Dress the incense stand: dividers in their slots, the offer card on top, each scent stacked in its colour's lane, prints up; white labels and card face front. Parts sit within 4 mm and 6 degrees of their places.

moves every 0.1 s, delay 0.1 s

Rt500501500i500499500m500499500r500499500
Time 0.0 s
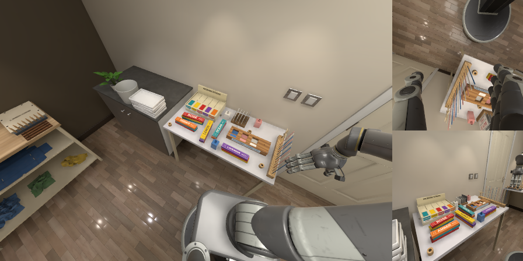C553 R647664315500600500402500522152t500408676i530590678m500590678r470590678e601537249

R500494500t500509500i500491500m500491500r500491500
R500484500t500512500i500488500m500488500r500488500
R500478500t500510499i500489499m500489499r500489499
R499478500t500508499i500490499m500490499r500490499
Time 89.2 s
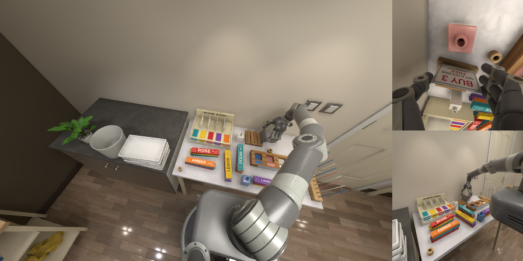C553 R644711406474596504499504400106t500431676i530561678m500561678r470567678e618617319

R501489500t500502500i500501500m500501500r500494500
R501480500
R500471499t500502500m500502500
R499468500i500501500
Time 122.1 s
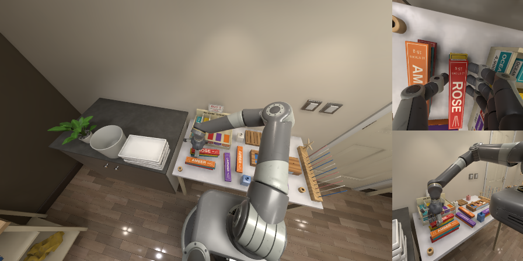C553 R504719374496600508510493599038t500469675i530530678m500530678r470530678e583593340

R500471500e504483493
R500469500e505483492
R500478501
R500490500
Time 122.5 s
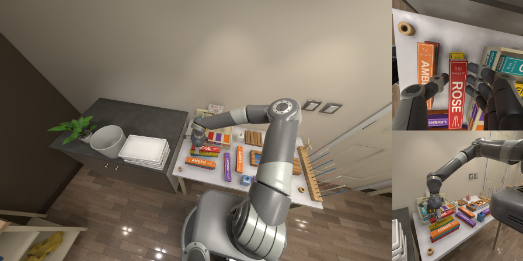C553 R504707374496600508510493599038t500469675i530530678m500530678r470530678e584586337

R500497500
hold
hold
R500499500500499499500
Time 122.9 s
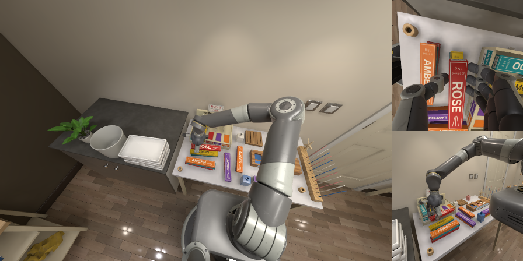C553 R504705374496600508510493599038t500469675i530530678m500530678r470530678e584585337

R500496500500497499500
R500487500500490500500
R502478501500482501500
R506473505500474500500e511488489
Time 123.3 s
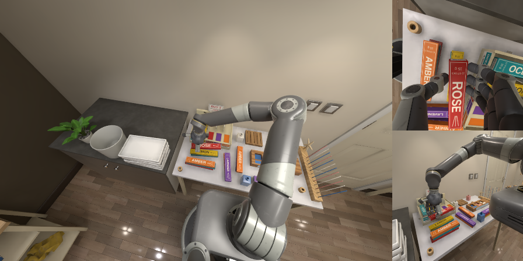C553 R504700374495600507495493600037t500469675i530530678m500530678r470530678e586581335

R509472509500468500500
R515479516500467500500
R521488522500468500500
R524495524500469500500e513508497
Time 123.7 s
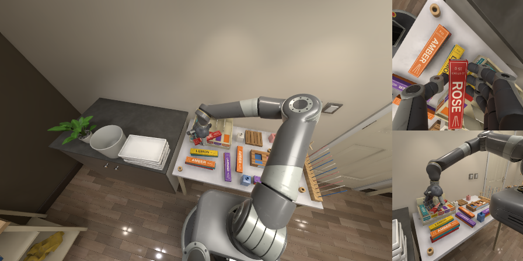C553 R510690381492600504448492585037t500469675i530530678m500530678r470530678e591578331

R527498527500469500500e512512499
R528500528500469500500e508511500
R528501528500470500500e505511502
R527501529500470500500e503511503
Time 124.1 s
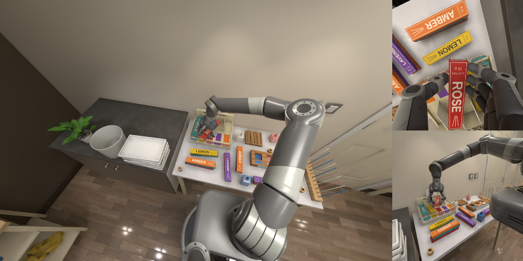C553 R522690393490600500415492553037t500469675i530530678m500530678r470530678e595583330

R525502526500472500500e499510505
R518503519500479500500e498507504
R511502512501488499500e498505503
R504501505501495499500
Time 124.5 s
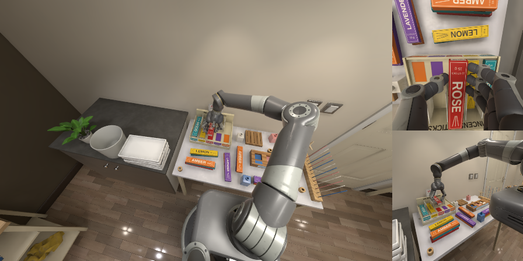C553 R531691402491600496403492523037t500469675i530530678m500530678r470530678e595587332

R501501502
hold
hold
hold
hold
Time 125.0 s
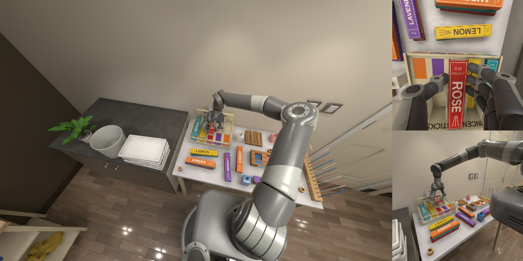C553 R531691402491600497403492522037t500469675i530530678m500530678r470530678e595587332

hold
R500501500
R500504501
R502513503499500501500
R503522506
R503527507499500500500
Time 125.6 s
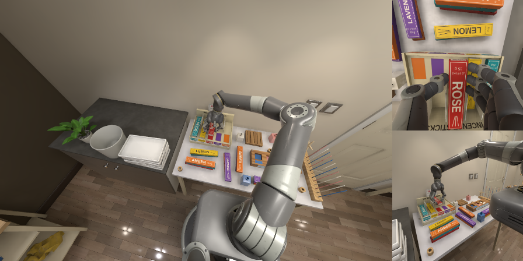C553 R531694403491599496403492522037t500469675i530530678m500530678r470530678e594589333

R502528505499500500500
R501522503
R500516501e501513503
R499511500
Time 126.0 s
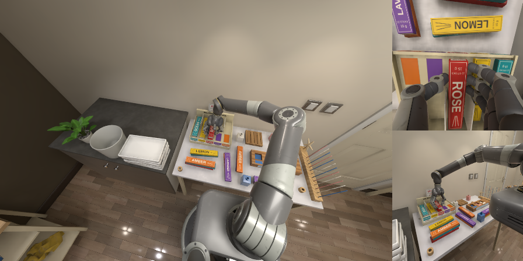C553 R532706405490599495403492522037t500469675i530530678m500530678r470530678e593598337

R499507500t500505499i500497500m500496499r500497499
R499503500t500502500i500499500m500499500r500499500
Rt500499500i500501500m500501500r500501500
Rt500498500i500502500m500502500r500502500
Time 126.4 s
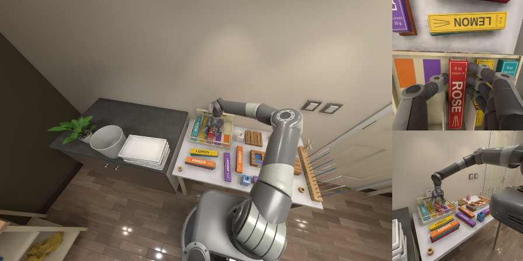C553 R532709405490599495403492523039t500468676i530530678m500530678r470530678e593600337

R500500500i500503500m500502500r500502500
Ri500502500
Ri500500499m500501500r500501500
Rt500499500i500500499m500501500
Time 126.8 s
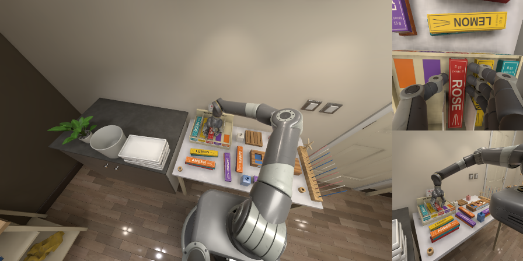C553 R531709405490599495403492523043t500466676i530533677m500533678r470533678e593600337

Ri500501500
Rt500499500i500501501
Rt500499500
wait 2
R500498500
R501494498
R504489495500502500500t500496500i500503500m500504500r500504500
R512485487500507500500
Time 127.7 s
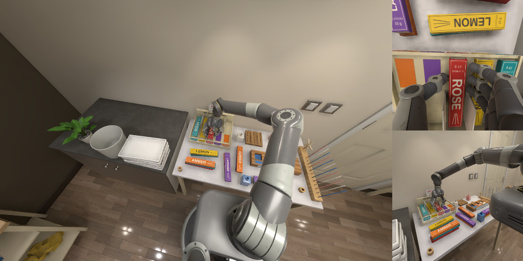C553 R532708405490599495403492523044t500465676i530533678m500533678r470533678e594598336

R522484477500512500500i500503500
R533489464500518500500e537479467
R541495454500524500500e543481459
R545499449500526500500e542481453
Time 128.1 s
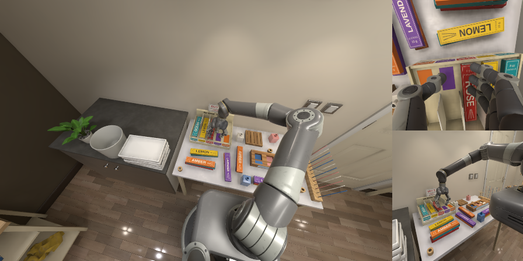C553 R543702392490599498411492544051t500462676i530536678m500536678r470536678e609588322

R546501447500526500500e537481450
R546501448499526500500e533482448
R546501448499527500500e528483446
R546501448499527499500e524483444
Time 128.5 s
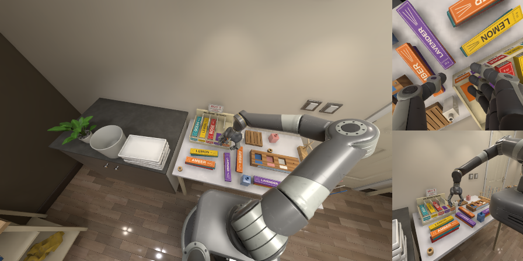C553 R564702370490599503436491576052t500462676i530536678m500537678r470536678e624580299

R546501447499527499500e519483442
R546501448499527500500e514483441
R546501448499526500500e509484440
R546501448499526499500e505485440
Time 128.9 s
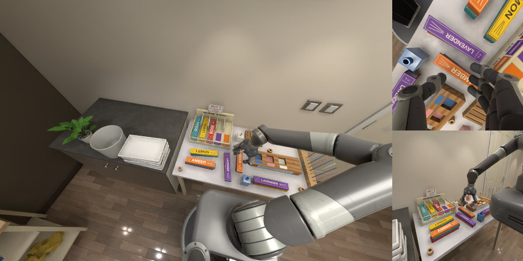C553 R585703346492599507472492596052t500462676i530536678m500537678r470536678e631572271

R545501449499526499500e500487441
R542502452499525499500e496489446
R538503457499522499500e494492454
R528504470499515500500
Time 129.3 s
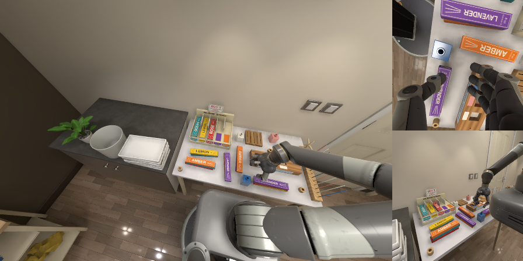C553 R604703324496600508511492599052t500462676i530536678m500537678r470536678e630568247

R517505482499509500500
R507504492499505499500
R502502497
hold
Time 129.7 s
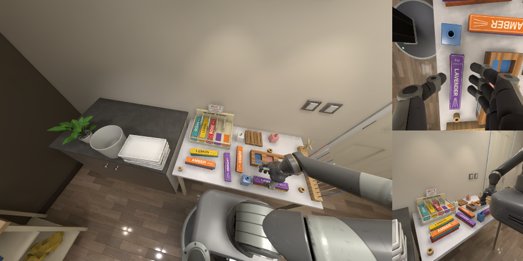C553 R611705317497600508524493597052t500462676i530536678m500537678r470536678e629568242

hold
hold
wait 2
R500500501
hold
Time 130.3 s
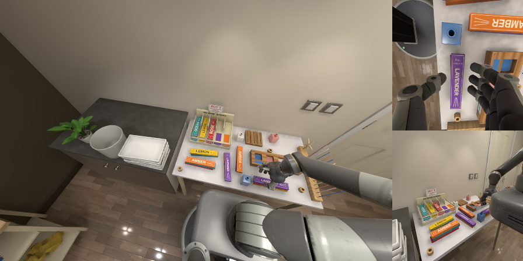C553 R611705317498600508524493597052t500462676i530536678m500537678r470536678e629567243

R499502501
R499506501
R498515502
R497524503
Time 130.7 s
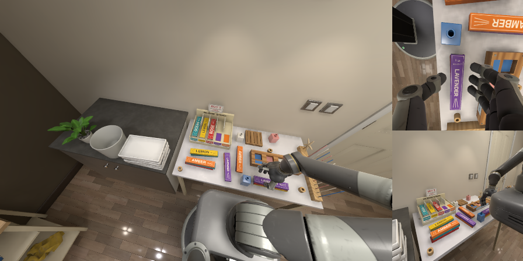C553 R611707318498600508524493597052t500462676i530536678m500537678r470536678e631570245

R497526503e513522510
R499522502
R499516500
R500510500t500504500i500496500m500495500r500495500
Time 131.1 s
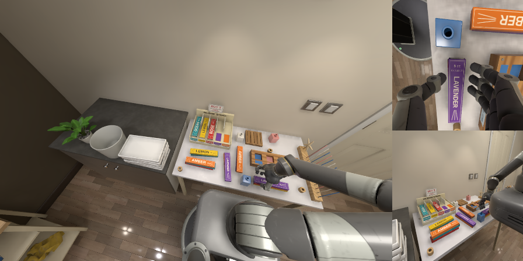C553 R610718318497600508524493597052t500462676i530536678m500537678r470536678e635578249

R500506500t500505500i500495500m500494500
Rt500505500i500495500m500494500r500495500
R500500500t500505500i500495500m500494500r500495500
R500500500t500501500i500499500m500499500r500499500
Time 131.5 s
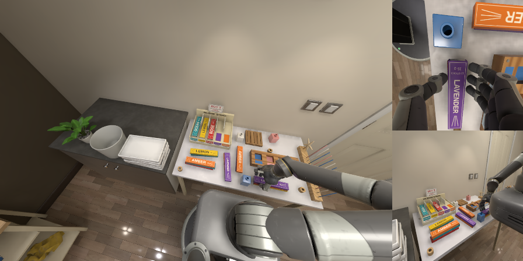C553 R610720318498600508524493597041t500466676i530531678m500531678r470531678e636579250

Rt500503499i500499499m500498499r500498499
Rt500506498i500498499m500497499r500498499
Rt500508498i500497499m500496499r500496499
R500499500
R500496500i500496500m500495499
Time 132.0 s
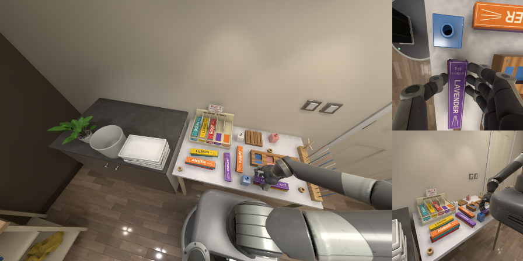C553 R610720318498600508524493597038t500468675i530530678m500530678r470530678e636579250

R500487500
R500478500
R499472500r500496499
R499469500e488479486
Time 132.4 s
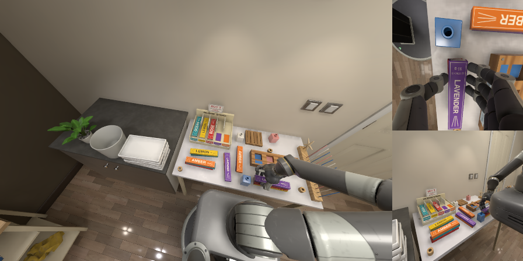C553 R610714318498600508524493597038t500468675i530529678m500529678r470529678e634574248

R500478500e492486488
R501490499e495493495
R500497501e499498498
Re500500499
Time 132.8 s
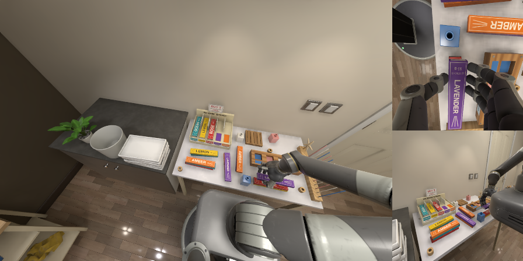C553 R610705318498600508524493597038t500468675i530529678m500529678r470529678e630568244

hold
hold
R499499501500499500500
R497498503500498500500
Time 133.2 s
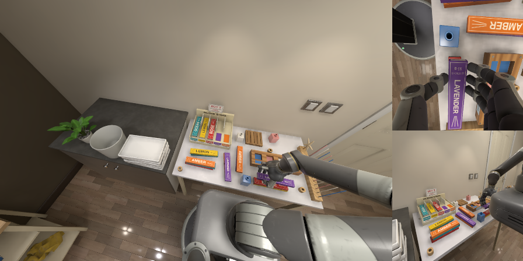C553 R610704319498600508523493597038t500468675i530529678m500529678r470529678e629568244

R492492509500493500500
R486484518500488500500
R478477529500482500500
R471473537500477501500
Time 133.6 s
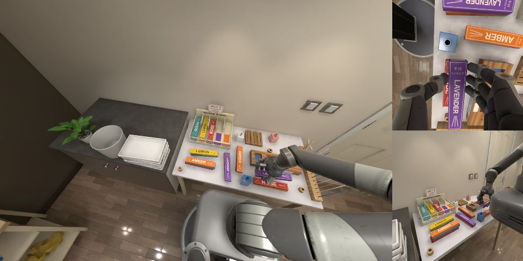C553 R605699325497600508510493599038t500468675i530529678m500529678r470529678e628566247

R468476541500474501500e500499533
R466482544500473501500e502505540
R464490547501474501500e501510548
R461496549501474501500e498514553
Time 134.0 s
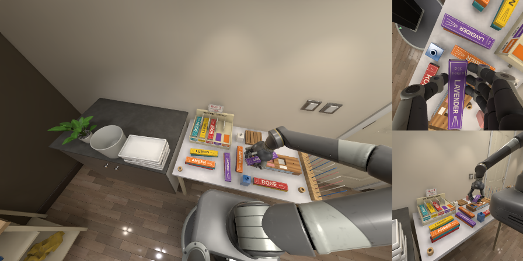C553 R590690343493600505470493595038t500468675i530529678m500529678r470529678e628565262

R461498549500473500500e494516557
R461499549500473500500e490516557
R462500549501474500500e486517555
R462500548501474501500e482518553
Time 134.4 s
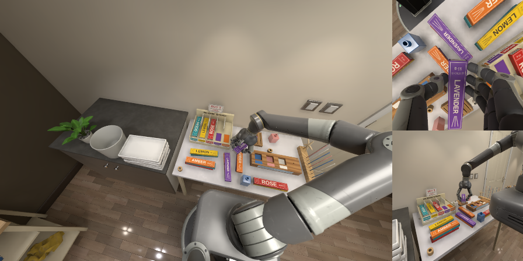C553 R570690367491600501431493572038t500468675i530529678m500529678r470529678e623573293

R462500548500473501500e478518552
R462500549500473500500e473518551
R464501546501475500500e471517546
R467501541501478500500e471516539
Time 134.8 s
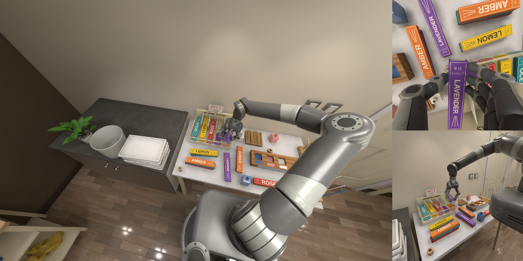C553 R554690388490599496408492539038t500468675i530529678m500529678r470529678e611581316

R476501531501484500500
R486502521501490500500
R494502510501495500500
R499501503
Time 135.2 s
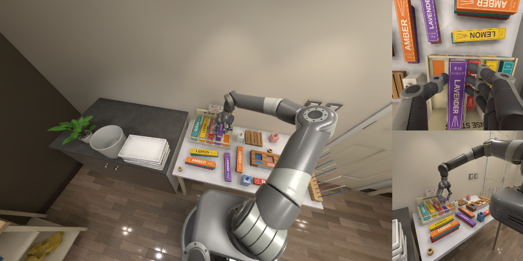C553 R546691398491599495403492522038t500468675i530529678m500529678r470529678e603586326

hold
Ri500496499r500497500
R500499500501500500500
hold
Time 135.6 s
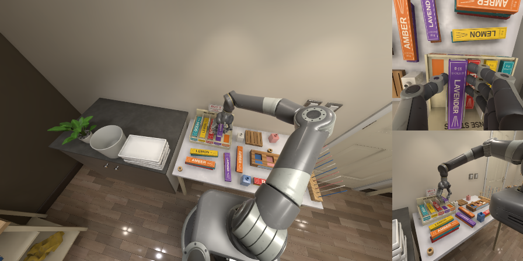C553 R546691399491599495403492521038t500468675i530529678m500529678r470529678e603586326

hold
R500500500
hold
R501500500
hold
R500502500
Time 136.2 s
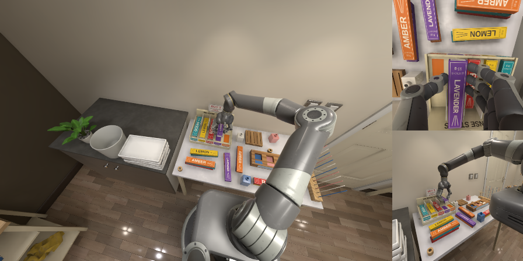C553 R546691399491600496403492521038t500468675i530529678m500529678r470529678e603585325

R500505501
R501513503500500501500
R502522505
R503528506
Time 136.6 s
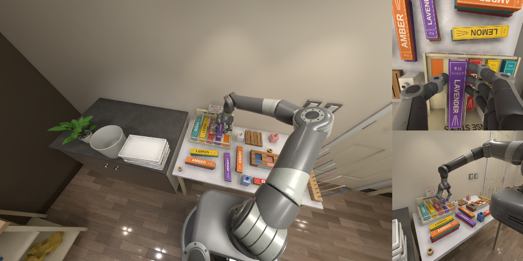C553 R547697400490599495403491522038t500468675i530529678m500529678r470529678e603589327

R503528505e500520507
R501523503
R500517501
R499511501
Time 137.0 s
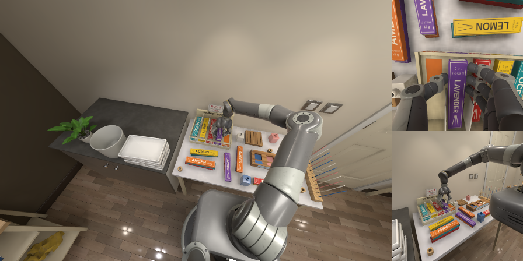C553 R547706402490599495403491522038t500468675i530529678m500529678r470529678e603595329

R498507500500500500500t500505499i500497499m500497499
R499503500t500502500i500499500m500499500r500499500
R500501500t500499500i500501500m500501500r500501500
Rt500498500i500502500m500502500r500502500
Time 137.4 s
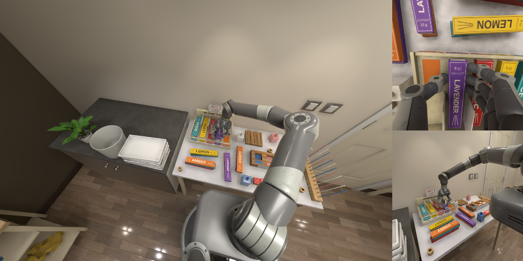C553 R547709402490599495403491522039t500467676i530530678m500530678r470530678e602597331

Rt500498500i500503500m500503500r500503500
Ri500502500m500502500
Rm500502500r500502500
Ri500501500
hold
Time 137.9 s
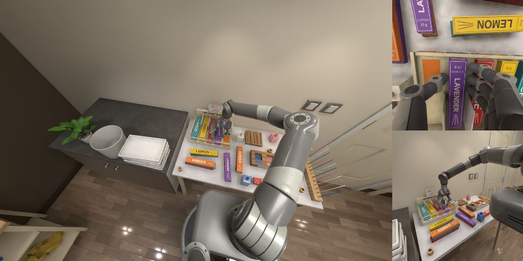C553 R547709402490599495403491522044t500466676i530533678m500533678r470533678e602597331

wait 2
R500498499
R499494498500501500500t500499500
R496489496500504500500t500496500i500504500m500504500r500504500
R487485488500511500500
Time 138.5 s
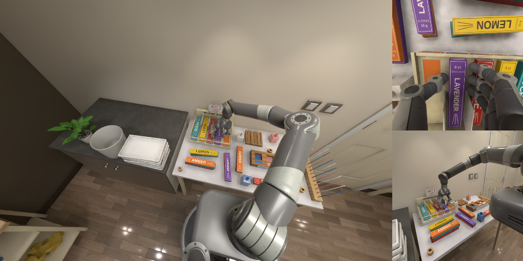C553 R546707401490599496403491523045t500465676i530533678m500533678r470533678e603595330

R477485480500519499500m500503500r500503500e502485494
R470490474500524499500e500486495
R467496471500527499500e497486497
R465498469499528499500e494489500
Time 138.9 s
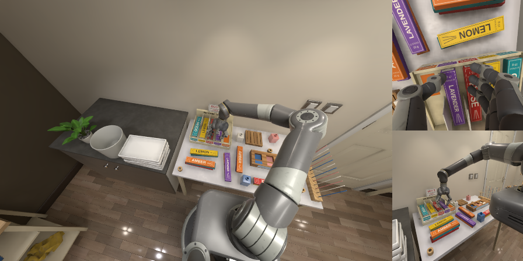C553 R536702392490600499414492551051t500462676i530536678m500537678r470537678e602589328

R465499469499528499500
R466501469499529499500
R467501470499529500500
R466500470499528500500e487497508
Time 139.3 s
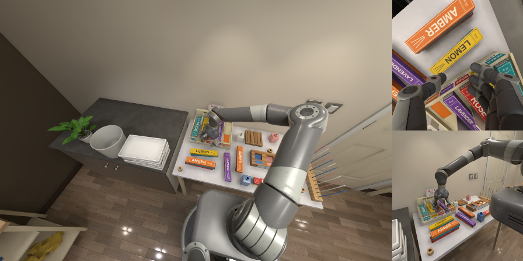C553 R521702378493600502444494583052t500462676i530537678m500537678r470537678e597584330

R465500469499529500500e484499510
R464501468499529500500e483506512
R464502468498529500500e482509513
R464503468498530500500e477509515
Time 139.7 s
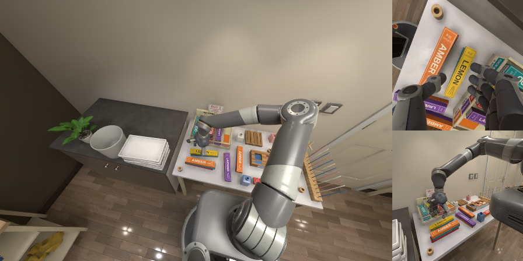C553 R507703366494600504479495598052t500462676i530537678m500537678r470537678e591585333

R470504473499526500500e479507513
R479504481499518500500e483508510
R489503490499510500500
R496502496
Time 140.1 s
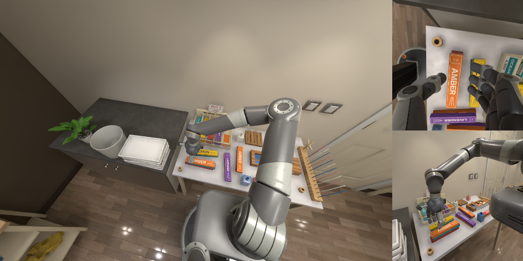C553 R494704354496600504519497598052t500462676i530537678m500537678r470537678e582588339

R499501499
R500500500500500500500
hold
hold
R500500500
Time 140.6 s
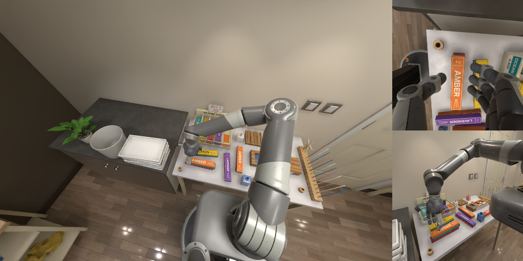C553 R493705353496600503520497598052t500462676i530537678m500537678r470537678e581589339

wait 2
R500503500
R500509501
R501521501
R502531501
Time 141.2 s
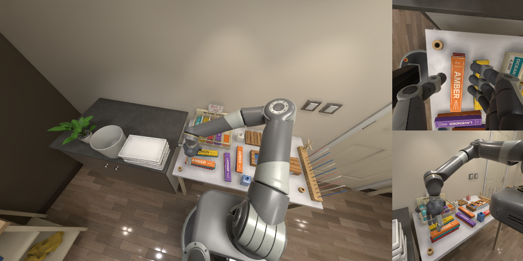C553 R493710354497600503520497598052t500462676i530537678m500537678r470537678e580591341

R501529501
R500521500t500504500i500496500m500495500r500495500e498517505
R500511500t500505500i500495500m500494500r500494500
R501505500t500505500i500495500r500494500
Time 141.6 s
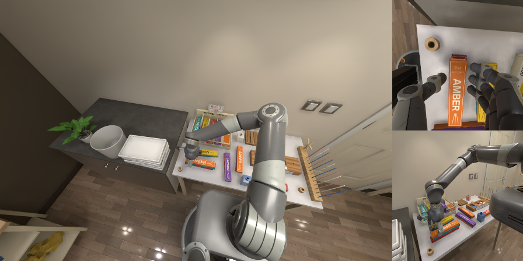C553 R493720354497600503520498598046t500464676i530534678m500533678r470533678e579598343

Rt500505500i500495500m500494500r500494500
Rt500501500i500499500m500499500r500499500
Rt500503499i500499499m500498499r500498499
Rt500506498i500498499m500497499r500497499
Rt500508498i500497499m500496499r500496499
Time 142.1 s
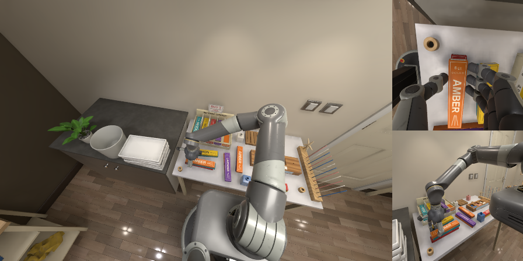C553 R493720354496600504520497598039t500468675i530530678m500530678r470530678e579598343

R500499500
R500496500i500496500m500496499r500496499
R500487500m500495499r500495499
R500478500
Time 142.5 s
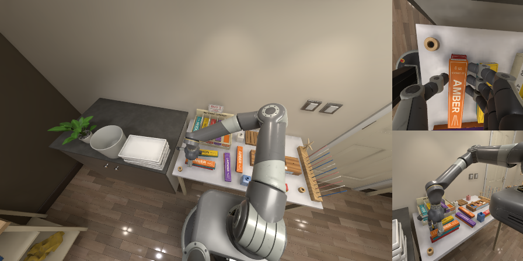C553 R494717354496600503520497598038t500469675i530530678m500529678r470529678e580597342

R500471500
R500469499
R500478499
R500490500
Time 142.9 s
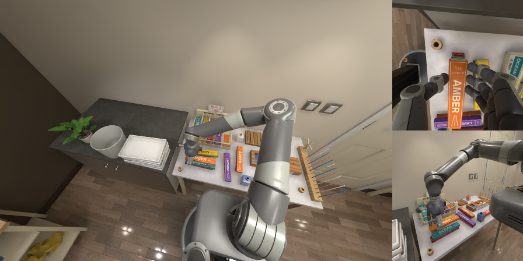C553 R493706354496600504520497598037t500468675i530529678m500529678r470529678e581588340

R500497501
hold
hold
R501499500500499500500
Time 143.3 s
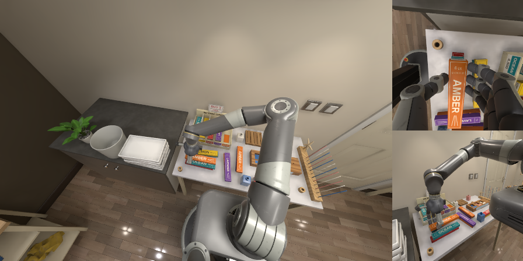C553 R493705354496600504520497598037t500468675i530529678m500529678r470529678e581588339

R504497502500497500500e506502498
R512491507500492500500e513497493
R521484512500485501500e517486486
R530478518500478501500e517470479
